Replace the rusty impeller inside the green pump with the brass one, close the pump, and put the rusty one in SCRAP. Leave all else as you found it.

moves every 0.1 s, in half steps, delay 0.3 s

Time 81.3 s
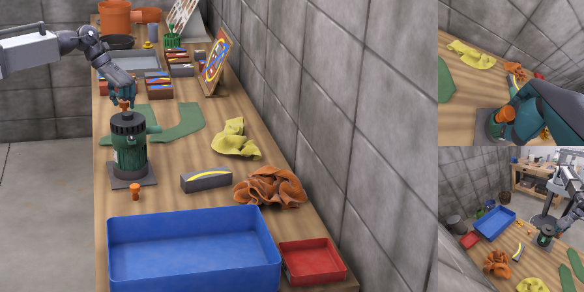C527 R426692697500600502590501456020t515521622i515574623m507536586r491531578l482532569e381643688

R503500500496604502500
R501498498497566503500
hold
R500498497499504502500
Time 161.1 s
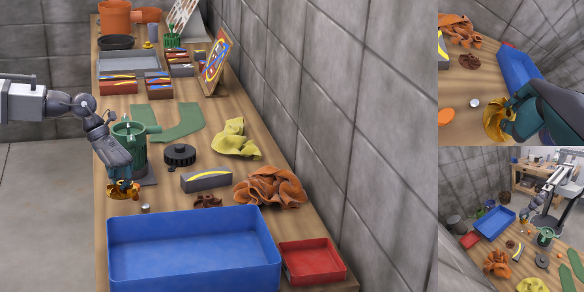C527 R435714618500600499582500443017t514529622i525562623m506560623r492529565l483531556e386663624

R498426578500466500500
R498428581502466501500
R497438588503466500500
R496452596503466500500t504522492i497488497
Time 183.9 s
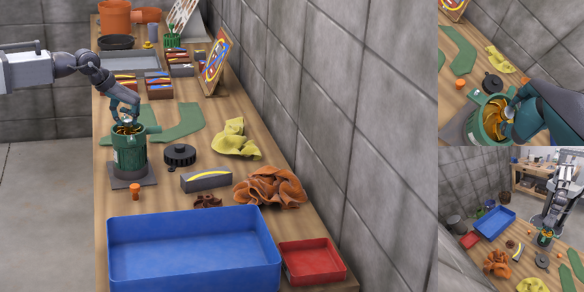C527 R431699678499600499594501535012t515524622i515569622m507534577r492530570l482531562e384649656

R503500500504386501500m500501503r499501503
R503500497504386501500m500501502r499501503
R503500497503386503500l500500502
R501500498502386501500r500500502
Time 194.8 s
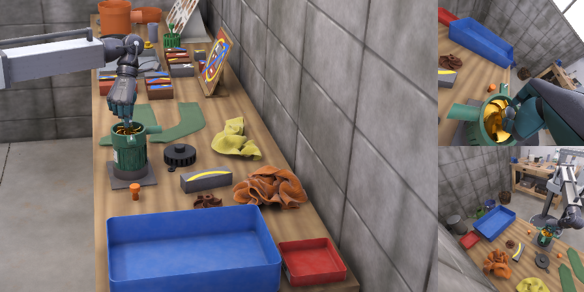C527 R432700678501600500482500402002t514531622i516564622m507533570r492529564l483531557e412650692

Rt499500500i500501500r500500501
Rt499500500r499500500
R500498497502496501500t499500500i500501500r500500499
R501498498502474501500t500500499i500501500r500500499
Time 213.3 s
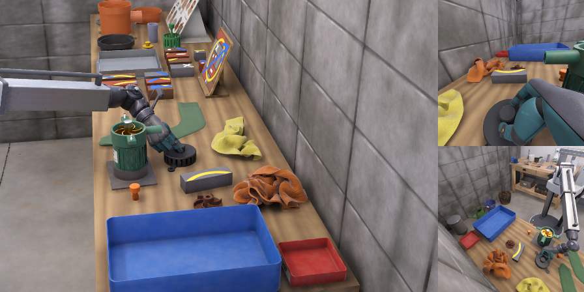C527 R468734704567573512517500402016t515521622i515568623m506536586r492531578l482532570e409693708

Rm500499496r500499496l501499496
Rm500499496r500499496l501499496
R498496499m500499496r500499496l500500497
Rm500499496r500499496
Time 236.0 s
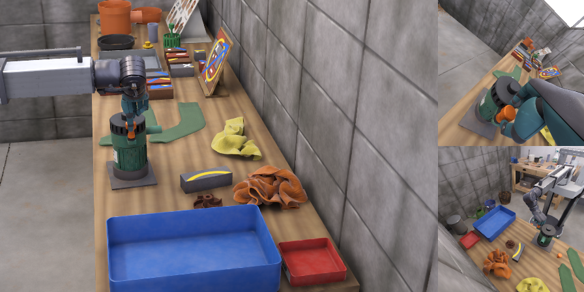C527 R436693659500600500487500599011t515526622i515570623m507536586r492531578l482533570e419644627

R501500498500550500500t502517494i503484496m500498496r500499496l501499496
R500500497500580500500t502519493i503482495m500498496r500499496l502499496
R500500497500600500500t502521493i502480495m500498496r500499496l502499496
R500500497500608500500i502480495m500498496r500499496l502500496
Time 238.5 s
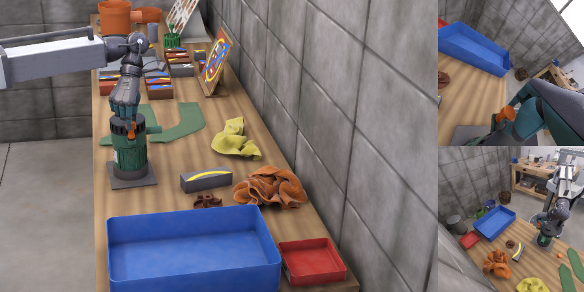C527 R437693660501600499478499402007t515528622i516567623m507532570r492529564l483531557e417644675

Rt502513496i501489498
R501498496503498503500t500502500i500498500r500500499
Rt500499500i500501500r500500499
R500500497502496501500r499500500
R501500498500474500500t500500499i500501500r499500500
R501502498500448500500i500501500r500500499
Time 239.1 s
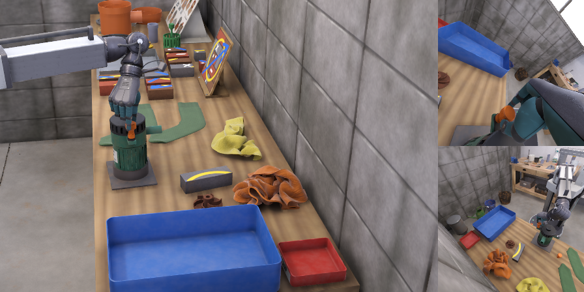C527 R437692659500600500478500402009t515526623i516567623m507532570r492529564l483531557e417643675

R500500497502420501500t500497500i500504500r501500500
R500500497502400501500t500494500i500506500m500502505r500500503l500500502
R500500497501392498500t500495500m500502510l500500509
R500500497501390498500t500498500i499502500m500501507r499501509l500500506
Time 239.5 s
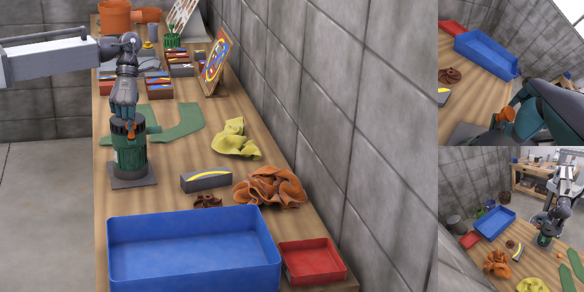C527 R437693659500600500505500400011t515525622i516569623m507533570r492529565l483531557e412644675

R501500498501390498500m499502509l500501509
R501500498503388500500t500501500m499502507l500501506
R501500498503388500500m499501506r500501503l500501506
R500500497504388498500m500501504r500501502l500501502
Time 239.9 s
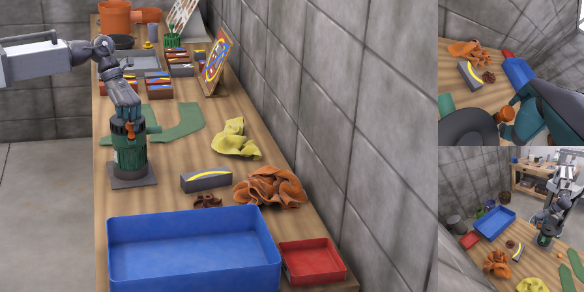C527 R436693659499600499574500433019t515520622i515574623m507534578r492529572l483531563e394644665

R500500497504388498500r500501502l500501502
R503498497504388498500l500501502
R504498498504390498500
R503498497504388498500
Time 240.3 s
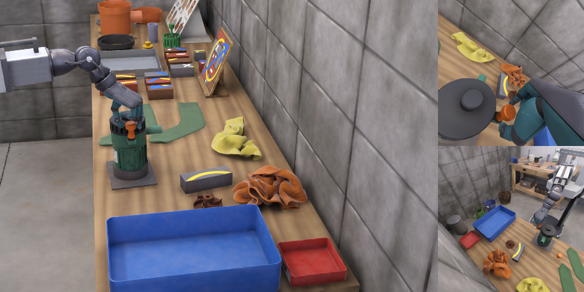C527 R436693660499600499600501509019t515521622i515574623m506536586r492531577l482532568e386644647

R503498497506388499500
R503498497504388501500
R504498498504388501500
R504498498504396501500
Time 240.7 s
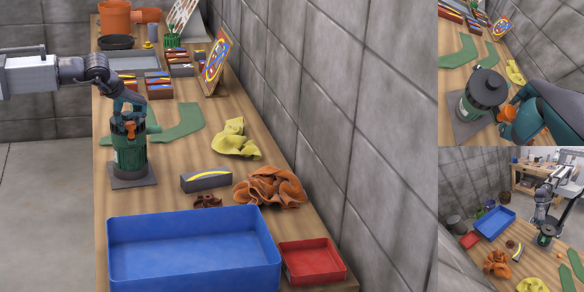C527 R436693659500600498562501578019t515521622i515574623m506536586r492531578l482532570e395644631

R504498495503434503500
R503498497
R501498498502496501500
R501498498
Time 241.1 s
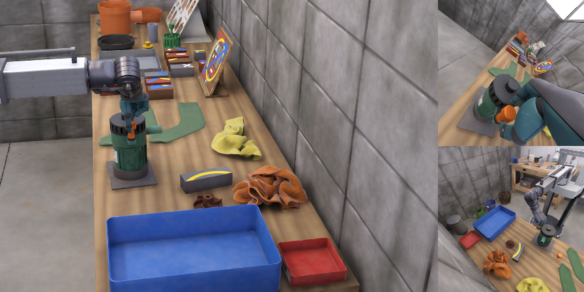C527 R436693660501600500491500600019t515521622i515574623m506536586r492531578l482532570e416644627

hold
Rt500502500i500497500
Rt500506500i500494500
Rt500509500i500493500
Rt500505500i501493500
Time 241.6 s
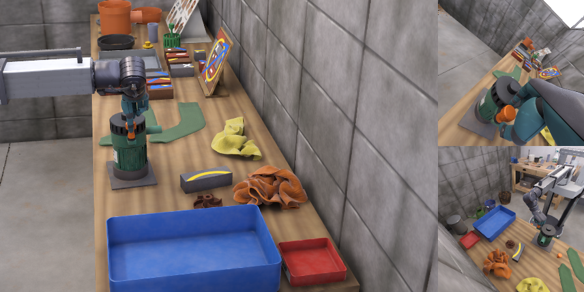C527 R436693659500600500487500599019t515521622i515574623m506536586r492531578l482532570e419644627

Rt500504500i500499500
Rt501504498i501493499
R500500497500504500500t501512496i502486498m500499497r500499496l501499498
R501500498500526500500t502518493i503478495m500498496l501499496
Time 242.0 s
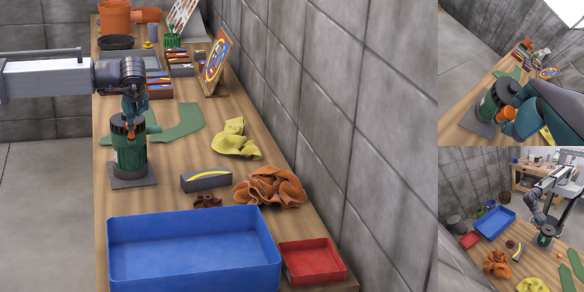C527 R436693660500600500487500599011t515527622i515568623m506536586r492531578l482532570e419644627

R501500498499552502500t502519494i503478495m500498496r500499496l502499496
R500500497497578500500m500498496r500499496l502499496
R500500497498598499500t502519493i503480495m500498496r500499496l501500496
R499500494498608499500m500499496r500499496l501499496
R499500494500610500500t503520493m500499496r500499496l501499496
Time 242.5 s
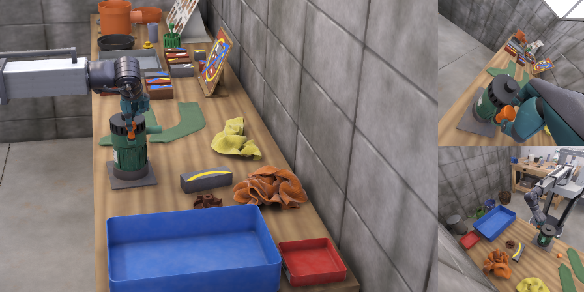C527 R437693660500600500506500600008t515528622i515566623m506534583r492530575l483531566e414644626

R500500497498612499500t503519494m500499496r500499496l501500496
R500500497498610499500t502518494m500499496r500499496
R500500497498612499500m500499496r500499496
R500500497497612500500t502518494m500499496r500500496l500500498
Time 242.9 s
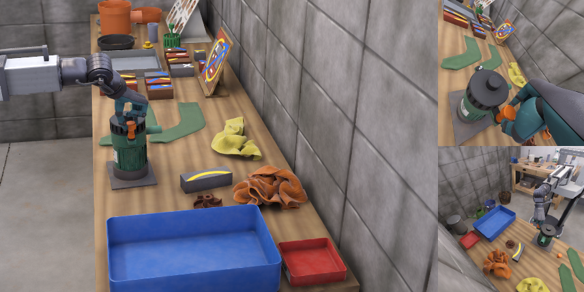C527 R436693660499600500573501568007t515528621i515567623m506533578r492529571l484530561e395644631

R501500496496612499500
R501500496496610499500m500500497
R500500497497610500500r500500497
R500500497499612502500
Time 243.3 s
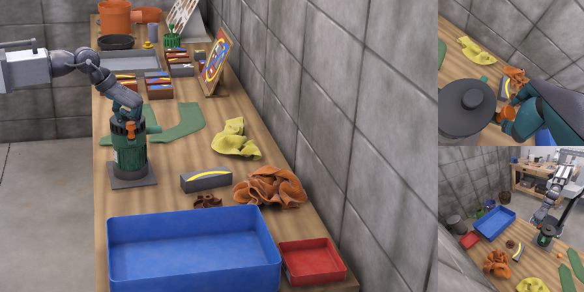C527 R436693660499600501600501493006t515528622i515567623m507532573r492528567l484531558e386643647

R500500497497612503500
R501500498497610503500
R501498498499610502500
R500498497499602502500
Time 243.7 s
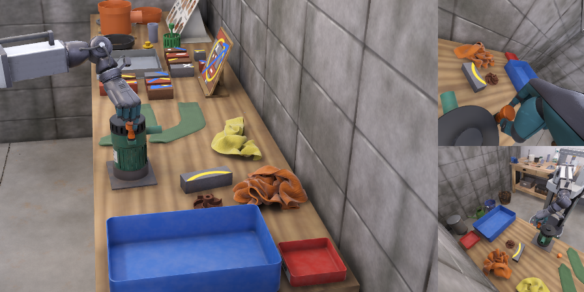C527 R436693660500600501563500422006t516528622i515567623m507532571r492528565l484531556e394644665

R500498497499564502500
R500498497499524502500
R500498497
hold
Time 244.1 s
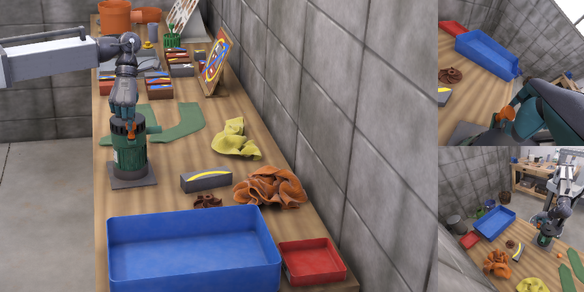C527 R436693660501600500489500401007t516527622i515566623m507532571r492528564l484531556e414644675

Rt501514496i502485497
Rt500505499i500495499r500500499
Rt500499500i500501500r500500499
R500498497502500501500r499500500
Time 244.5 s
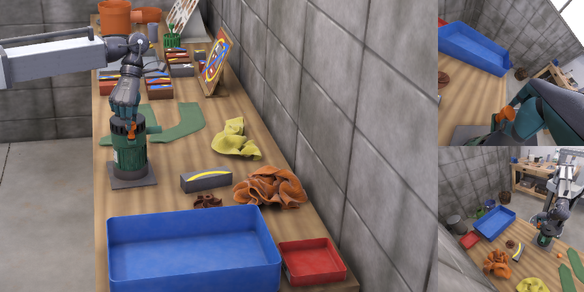C527 R437693660500600500478500402007t515527622i515566623m507532571r492528564l484531556e417644675

R500500497502496501500i500501500r499500500
R501500498500474500500t500500499i500501500r500500499
R501500498500448500500t500498499i500503500r500500499
R500500497500422500500t500495500i500506500m500501503r500500503l500499503
R500500497501402498500m500501507r500500505l499500508
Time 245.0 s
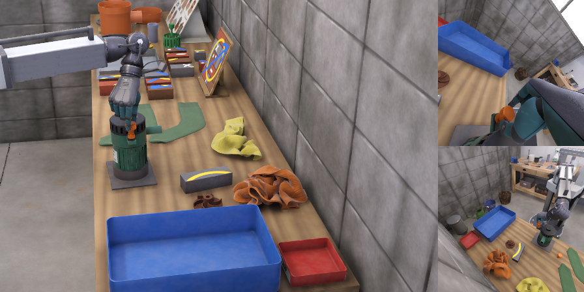C527 R436693659500600500479500402010t516525622i515568623m507532571r492528565l483531556e417643675

R500500497501392498500t500498500i500503500m500500509r499502508
R500500497501388498500m500502509l499502509
R501500498503388500500r500501503l500502507
R501500498503388500500m500502504r500501503
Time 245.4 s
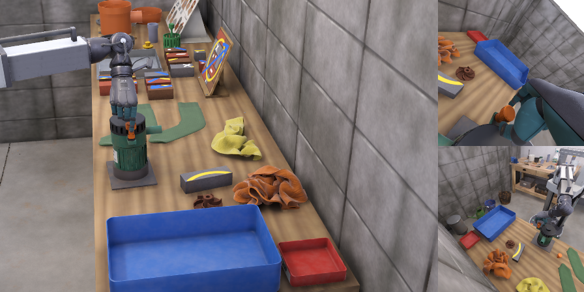C527 R437693659499600500532500405017t516521622i515573623m507532574r492528568l483530559e403644672

R501500498503390497500m500501503r500501503l500501503
R501498496503390497500m500501503l500501502
R501498496503390500500m499501503r500501502l500501502
R503498497503388500500m499501502
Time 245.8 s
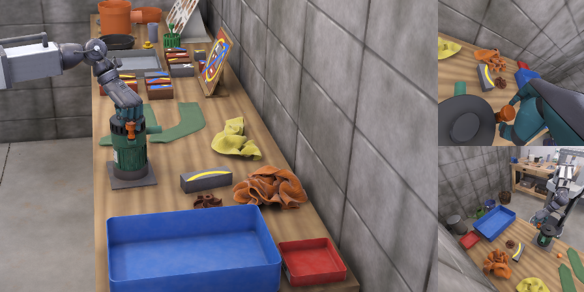C527 R436693660498600499591501459018t516521622i515574623m507534582r492530575l482532568e388644656

R503500497506390499500m500501502
R503500497506390499500m500501501
R503498497504388501500
R504498498504388501500
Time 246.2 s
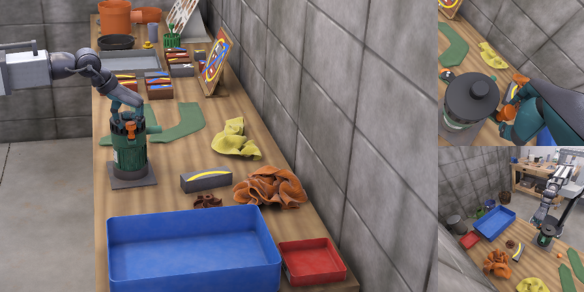C527 R436693660499600498592502538018t516521622i515574623m506535586r492531578l482532570e389643638

R504498498504390501500
R503500497504396501500
R503500497503434503500
R503498497502476501500
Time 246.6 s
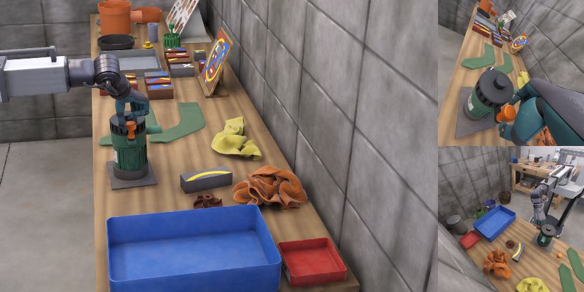C527 R436693660500600499536501593019t516521622i515574623m506536587r492531578l482533570e405644627

hold
hold
R501500498t500501500
Rt500504500i500496500
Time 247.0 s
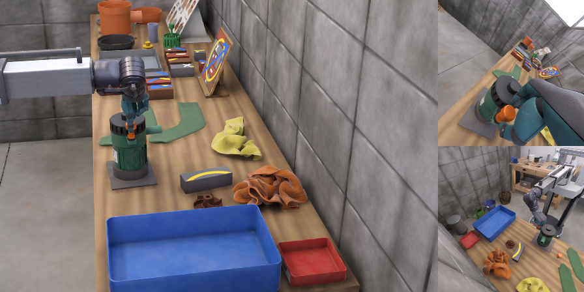C527 R437693660501600500487500599019t516521622i515574623m506536587r492531578l482533570e419644627

Rt499508500i500492500
Ri500492500
Rt500505499i500496499m500500499r500500499l501500500
R500500497499504502500t501511497i501490498m500499496r500499496l501499497
R500500497499524502500t502518494i503482496m500498496
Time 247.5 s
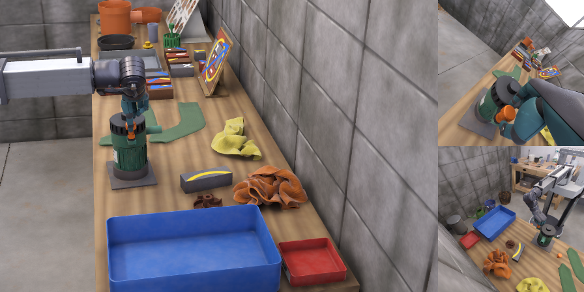C527 R436693660501600500487500599013t515525622i515570623m506536587r492531578l482533570e419644627

R501500498500550500500m500498496r500499496l502499496
R500500497500578500500t503519494i503481496m500498496r500499496l502500496
R500500497500600500500i502481495m500498496r500499496l502500496
R500500497500610500500m501499496r500499496l501499496
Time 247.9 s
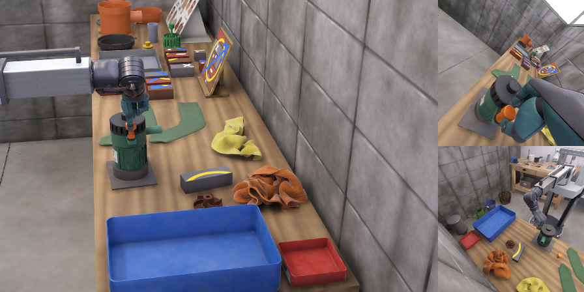C527 R436693660500600499494501600008t515528621i515568623m506535584r492531575l482532568e417644627

R500500497498612499500m501499496r500499496l500499496
R500500497498610499500m500499496r500499496l500499496
R501500498498610499500m500499496r500499496
R501502498498610499500m500499496r500499496l501500498
